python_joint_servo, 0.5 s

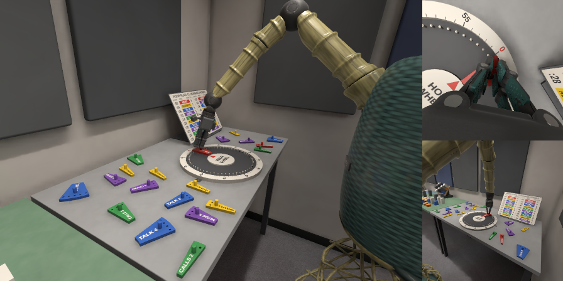R joints 137 18 8 104 -21 -23 -22, 789 -250 45, 22 15 -96, 55 -84 -1, 11. Torso joints 560. Camera 353 644 417, 36 -87 -33, -92 -40 5
arm.servo_j([2.385, 0.312, 0.144, 1.819, -0.372, -0.393, -0.387])
arm.gripper.move(0.011)
torso.move(0.560)

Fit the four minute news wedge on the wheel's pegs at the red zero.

arm.servo_j([2.379, 0.311, 0.143, 1.817, -0.372, -0.390, -0.387])
arm.gripper.move(0.000)
